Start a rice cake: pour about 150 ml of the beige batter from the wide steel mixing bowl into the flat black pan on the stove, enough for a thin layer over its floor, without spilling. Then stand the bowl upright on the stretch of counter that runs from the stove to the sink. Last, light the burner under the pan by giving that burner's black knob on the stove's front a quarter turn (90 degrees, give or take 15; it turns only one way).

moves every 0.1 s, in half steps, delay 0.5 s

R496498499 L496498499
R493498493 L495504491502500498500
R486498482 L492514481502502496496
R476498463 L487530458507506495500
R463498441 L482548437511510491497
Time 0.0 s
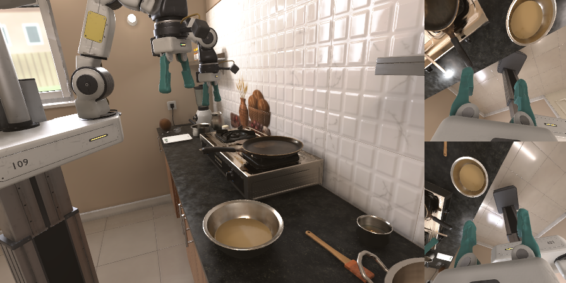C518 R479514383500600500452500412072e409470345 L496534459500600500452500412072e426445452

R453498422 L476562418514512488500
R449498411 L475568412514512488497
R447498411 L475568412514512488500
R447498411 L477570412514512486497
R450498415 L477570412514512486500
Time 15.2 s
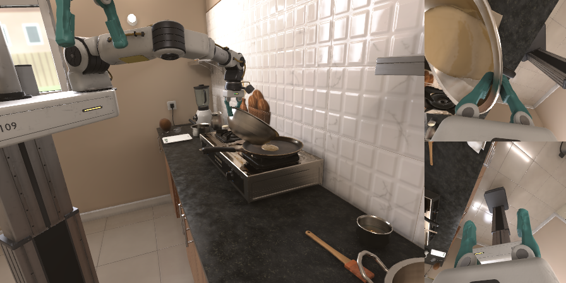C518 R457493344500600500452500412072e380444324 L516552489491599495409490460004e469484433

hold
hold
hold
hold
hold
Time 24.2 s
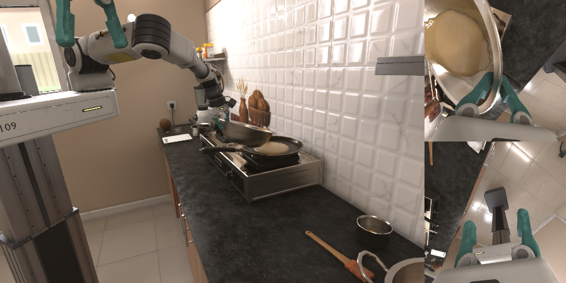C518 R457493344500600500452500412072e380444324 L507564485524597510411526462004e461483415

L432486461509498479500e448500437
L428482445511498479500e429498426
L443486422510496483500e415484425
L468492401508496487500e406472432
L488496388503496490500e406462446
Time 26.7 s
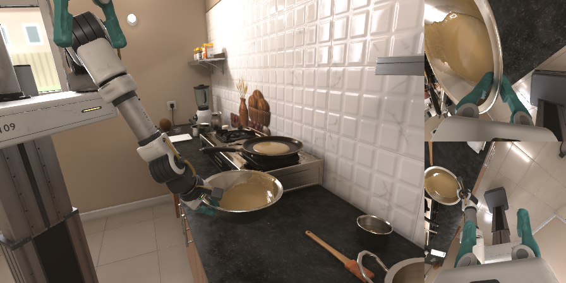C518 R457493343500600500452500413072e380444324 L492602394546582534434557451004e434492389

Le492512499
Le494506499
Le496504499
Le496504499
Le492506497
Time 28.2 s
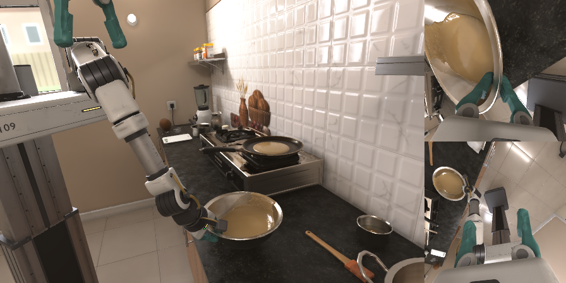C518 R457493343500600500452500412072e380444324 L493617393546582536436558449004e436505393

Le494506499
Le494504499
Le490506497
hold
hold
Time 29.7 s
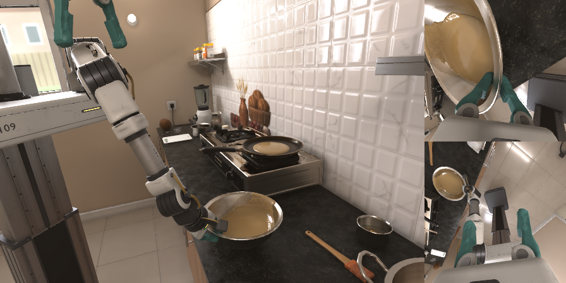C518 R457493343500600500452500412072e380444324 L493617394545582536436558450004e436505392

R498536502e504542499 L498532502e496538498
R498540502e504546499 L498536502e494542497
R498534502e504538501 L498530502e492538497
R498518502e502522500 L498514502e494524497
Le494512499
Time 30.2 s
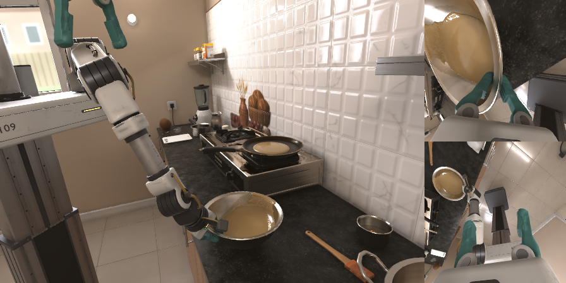C518 R457495343500600500452500412072e380446324 L493618394546582536436558450004e436508393

Le498508502
Le498506502
Le500504502
Le500502502
R498498504 Le500502502
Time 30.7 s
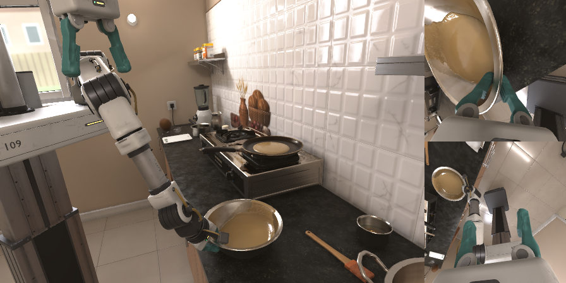C518 R457503343500600500452500413072e380453324 L493626394546581537437559450004e436514392

Le496508499
L498494502502500496500
hold
hold
hold
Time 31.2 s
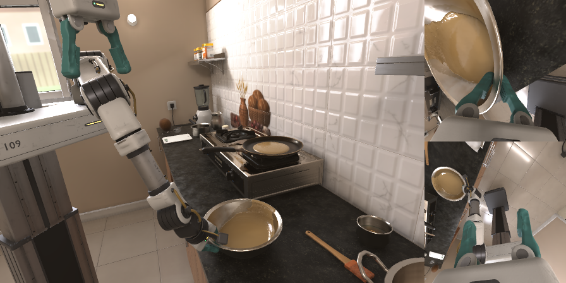C518 R457503343500600500452500412072e380453324 L493626394546581537436559450004e436514392

hold
L498494502
hold
hold
hold
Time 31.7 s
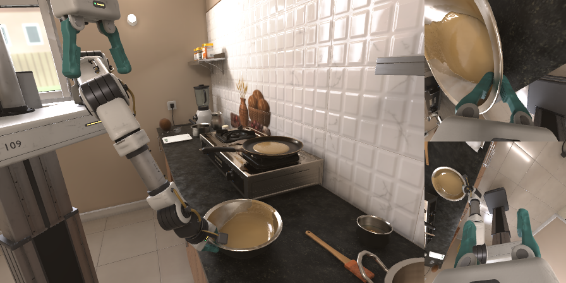C518 R457503343500600500452500412072e380453324 L493626394546581536436559450004e435514392

L498498502500500500540
L498498502500500500540
L498498502500500498540
L498498502502500496540
L498500502502500498533
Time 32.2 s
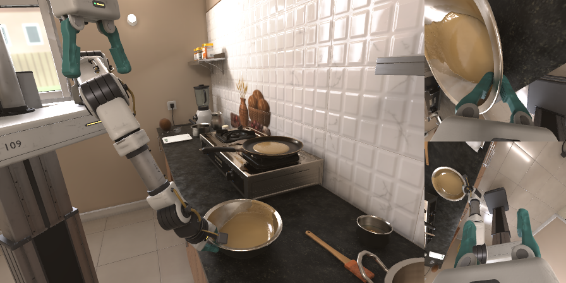C518 R457503343500600500452500412072e380453324 L492626394546581536436559450004e435514392

hold
L498496502
L494488497498500502500
L485474492
L472452482
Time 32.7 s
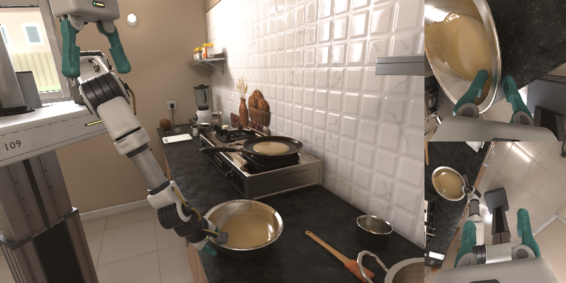C518 R457503343500600500452500413072e380453324 L492625394546581536436559450041e435514392

L464436483493496505508
L457430509475486521500
L454438545459476535500
L461458586457468535500
L471480615462460529500
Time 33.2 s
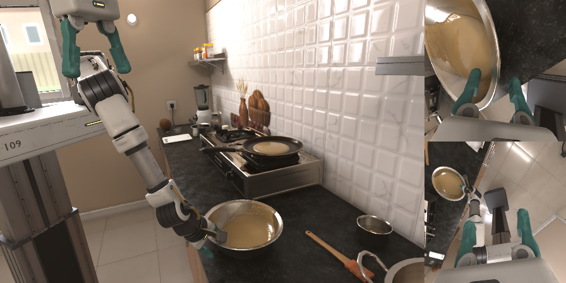C518 R457503343500600500452500412072e380453324 L490622392545582536436558450048e433508390

L476498628465454522500
L480508628462448515500
L484518627457442509500
L493526620451436502500
L507530608449434491500e563540669
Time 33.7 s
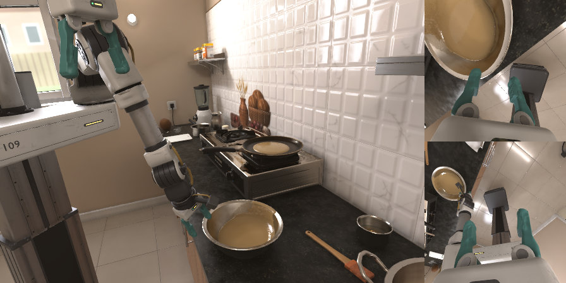C518 R457503343500600500452500412072e380453324 L480608402522596518438528427048e447483400

L520532597448432481500
L531530587447434473500
L540526582448436465500
L547518578451438457500
L549512577451440454500
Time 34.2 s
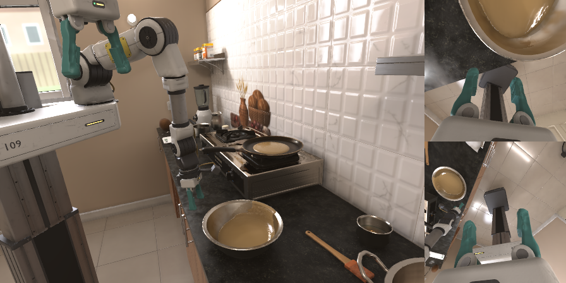C518 R457503343500600500452500412072e380453324 L477612434513598488481491402056e468485437

L548506579454442448500
L544500582457442444500
L538494581461442443500
L530492580463442443500
L522494581467438443500
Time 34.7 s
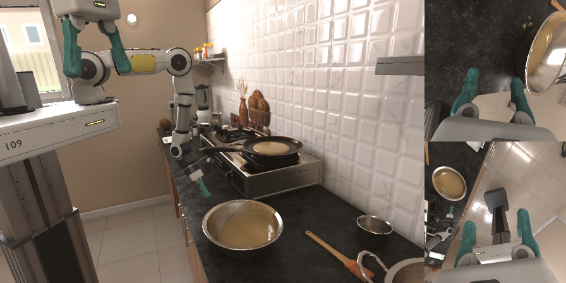C518 R457503344500600500452500412072e380453324 L486619453548581465523450416056e469499467

L512498580470436448500
L501506575475436457500
L494510564480442467500
L490512545484456480500
L493508525491472489500
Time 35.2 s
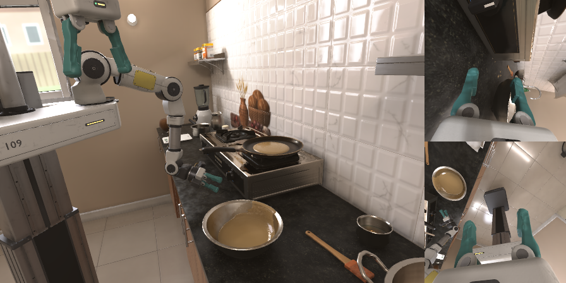C518 R457503344500600500452500413072e380453324 L498619476594529484521411460056e449528489

L495504511
hold
hold
hold
hold
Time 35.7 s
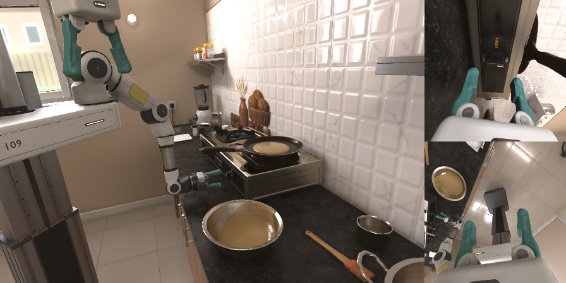C518 R457503344500600500452500412072e380453324 L499621492597501525506402483056e438542486

hold
L499498496
L499500496
hold
hold
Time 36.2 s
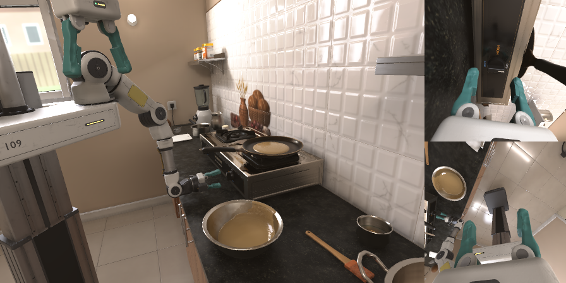C518 R457503344500600500452500412072e380453324 L498622493595500530505401485056e437544485

L504498501496500499500
L510498503494500497500
L521498507490500497500
L531498508486500496500
L537498509484500496500
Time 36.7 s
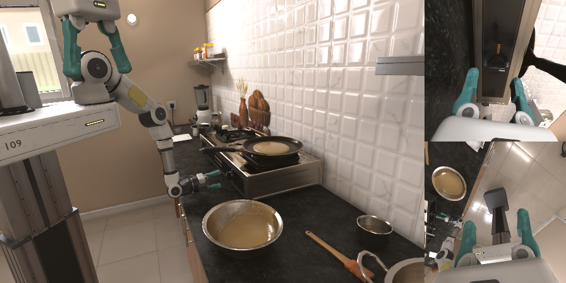C518 R457503344500600500452500412072e380453324 L498622493595500530505401485056e437544485

L535498508486500496500
L525498507490500497500
L516498504492500497500
L506498501
hold
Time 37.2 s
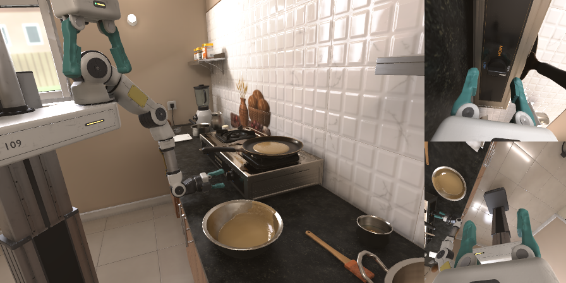C518 R457503344500600500452500412072e380453324 L504622494595500530502400493056e438545483

hold
L496498499500500500460
L496498499500500500460
L498498500500500500460
hold
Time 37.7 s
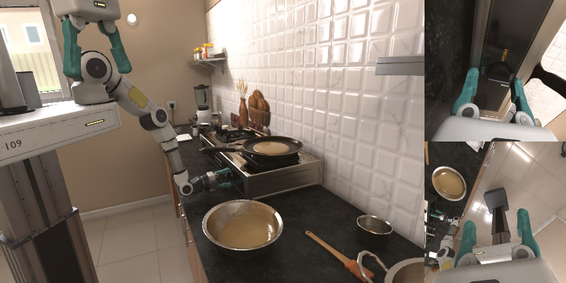C518 R457503344500600500452500412072e380453324 L510622495595500530500400500056e438546481

hold
L496498499500500500460
L496506499500500502463
hold
L496504499496500499500
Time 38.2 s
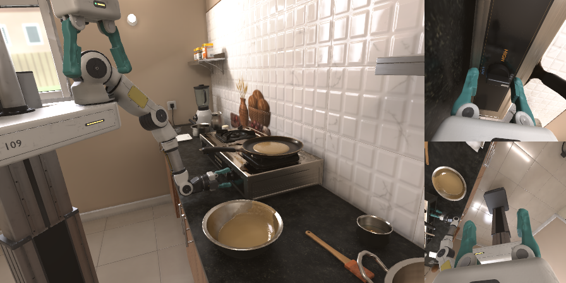C518 R457503344500600500452500412072e380453324 L510622495595500530500400500055e438546481

L496506499482500496500
L496506499463500489500
L496506499440500482500
L496506499420500476500
L496506499405500472500
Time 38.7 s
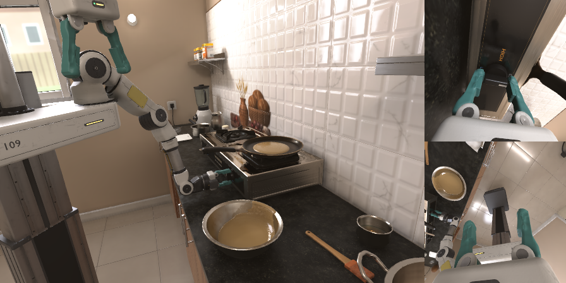C518 R457503343500600500452500412072e380453324 L510621495595499530500400500038e439546481

L496506499397500469500
L496508499395500469500
L496508498401500469500
L496508498412500475500
L496508498428500479500
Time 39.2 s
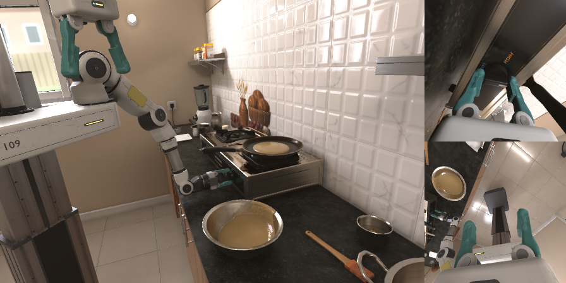C518 R456503343500600500452500412072e380453324 L510621496595499530488408536038e437546482

L496508498447500485500
L497510496465500492500
hold
L497510496492502501500
hold
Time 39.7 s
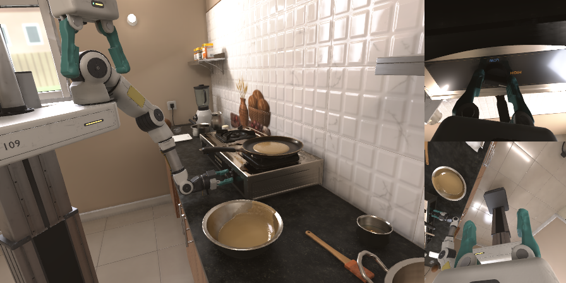C518 R456503344500600500452500412072e380453324 L510621496595499531470478593038e434547483

hold
L500500500500500500500
hold
hold
hold
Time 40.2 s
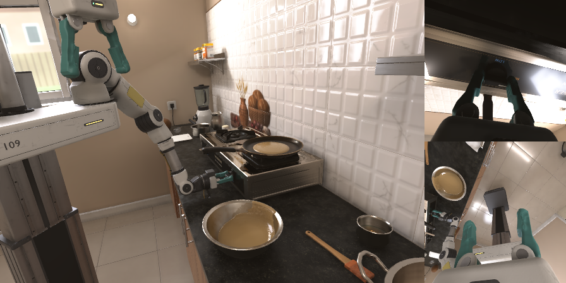C518 R456503343500600500452500413072e380453324 L510621496595498531469499595038e434548483

L498498500
hold
hold
hold
L498498500500500500523
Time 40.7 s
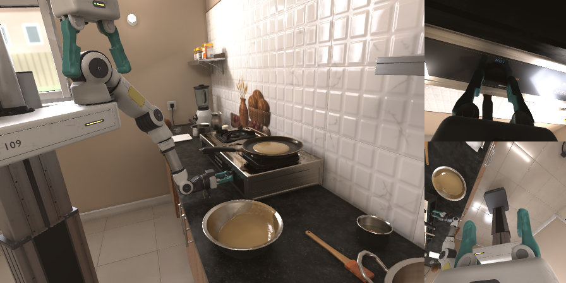C518 R457503344500600500452500412072e380453324 L510621496595498531469499595038e434547484

hold
hold
hold
hold
hold
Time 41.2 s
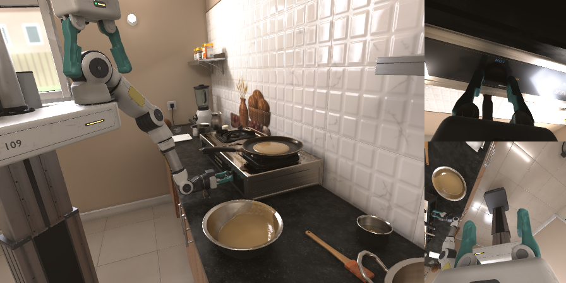C518 R457503344500600500452500412072e380453324 L510621496595498531469499595038e434547484

hold
L492502497
L483506492498500502500
L466506486
L448502481
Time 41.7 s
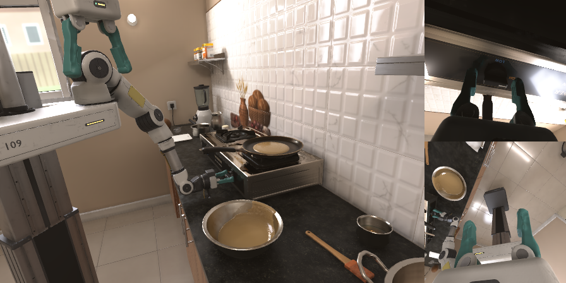C518 R457503344500600500452500412072e380453324 L510621496595499531469499595061e434547484

L438500480
L434498480
L444496483
L461496489
L479498493
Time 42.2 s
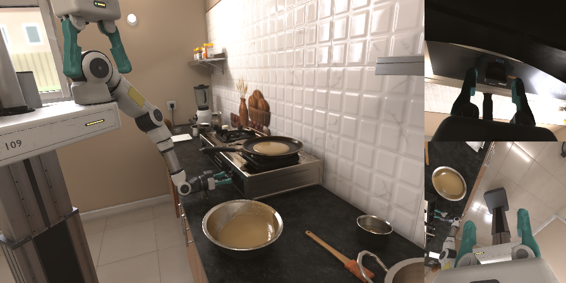C518 R457503344500600500452500412072e380453324 L505622494595500531469500595061e432547486

hold
hold
hold
hold
hold
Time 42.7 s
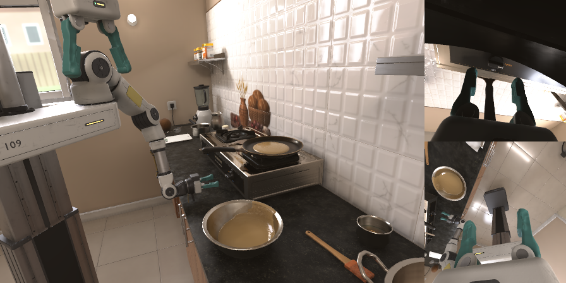C518 R457503344500600500452500412072e380453324 L492622490595500531469500595061e428546490

L496498501
hold
hold
hold
hold
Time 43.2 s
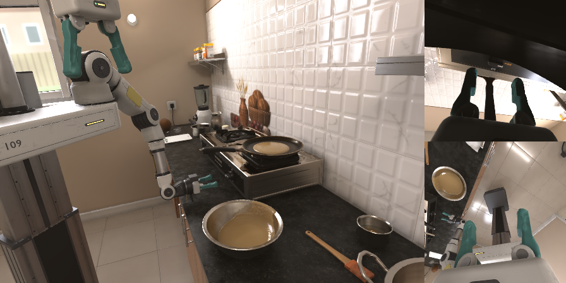C518 R457503344500600500452500412072e380453324 L492622490595500531469500595061e428546490

hold
hold
hold
hold
hold
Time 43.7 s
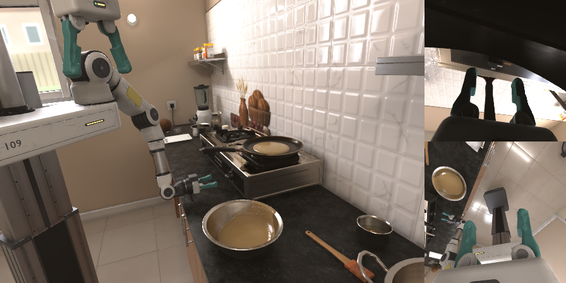C518 R457503344500600500452500412072e380453324 L492622490595500531469500595061e428546490

hold
hold
hold
hold
hold
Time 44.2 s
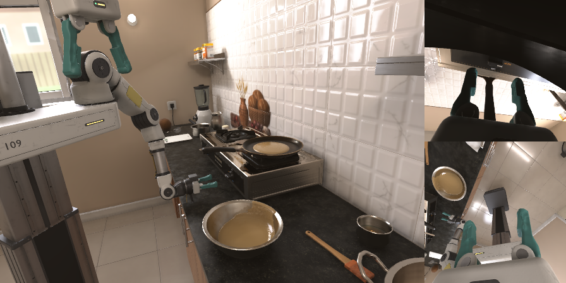C518 R457503344500600500452500412072e380453324 L492622490595500531469500595061e428546490

hold
hold
hold
hold
hold
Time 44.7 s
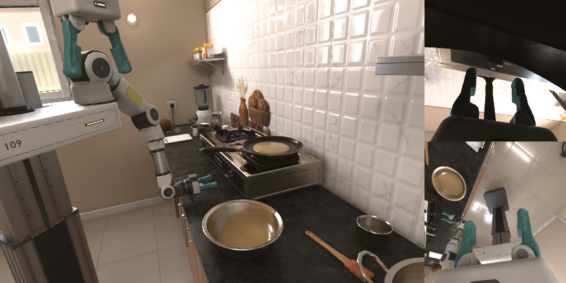C518 R457503344500600500452500412072e380453324 L492622490595500531469500595061e428546490

done
